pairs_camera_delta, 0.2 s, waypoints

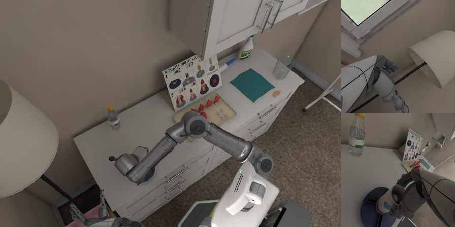R -163 248 1269, -2 56 83, 47 -73 50, 58, tips 12 13 134, 27 87 135, 8 87 135, -11 47 60. L -337 349 979, -49 -76 43, 87 -38 31, 104, tips 9 10 133, 25 -112 135, 7 -113 135, -11 -113 131. Base. Camera 1333, 2 -56 -83

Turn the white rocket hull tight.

R: position x=-1 y=+1 z=+0 rotation rx=+0.0 ry=+0.1 rz=+0.0 grip=+14 thumb thumb_x=-1 thumb_y=-6 thumb_z=-1 index index_x=-1 index_y=+7 index_z=+0 middle middle_x=-1 middle_y=+7 middle_z=+0 ring ring_x=+0 ring_y=-1 ring_z=+6 | L: position x=+0 y=-1 z=+0 rotation rx=+0.0 ry=-0.1 rz=+0.0 | base forward=+0 left=+1 turn_left=+0.0
